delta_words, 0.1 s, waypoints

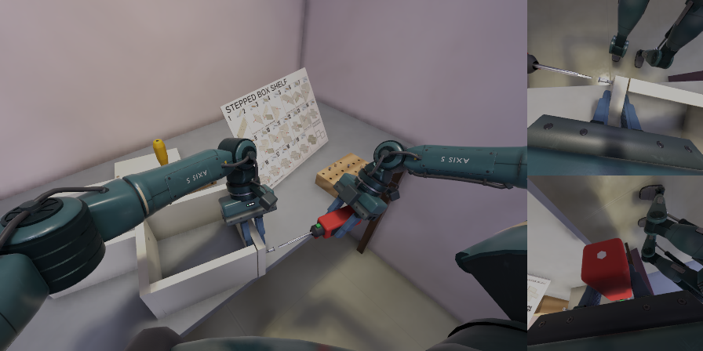R 172 494 367, -48 85 -21, 41 0 -91, 42. L -19 482 313, 16 92 -35, -91 0 -41, 18. Base. Head -22 42. Camera 578, 0 67 74, 100 0 0

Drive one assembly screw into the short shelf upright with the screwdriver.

R up 1 close 10 L right 0 tipaway 0 close 18 B500500500 E501498
